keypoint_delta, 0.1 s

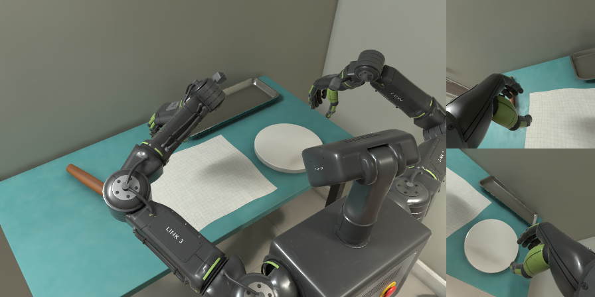R 316 774 1038, 0 100 0, -61 0 79, 41, tips 15 19 125, 21 75 125, 4 75 125, -12 76 122, -28 77 110. L -110 765 898, -3 99 11, 90 7 -44, 52, tips 15 -16 125, 21 -82 126, 4 -85 125, -12 -84 122, -27 -86 109. Base. Camera 974, 2 67 74, 100 -3 0

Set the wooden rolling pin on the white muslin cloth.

R493512493498501504502501496t500502500i500498500m500499500r500497500l500498500 L481514494504500515485496497t500506500i500498499m500502500r500500500l500499500 B500500500
